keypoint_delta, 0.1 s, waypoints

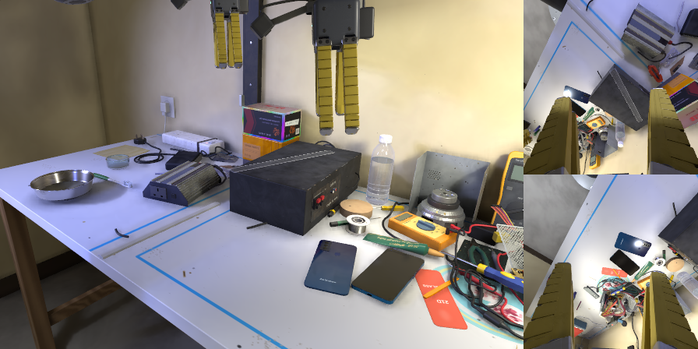R 103 113 498, 9 99 -4, 11 3 99, 110. L -72 68 815, 5 100 -7, -17 8 98, 110. Camera 409, 1 36 93, 100 -2 0

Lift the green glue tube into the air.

R541537537452510527601480457 L486502500560502483457492487
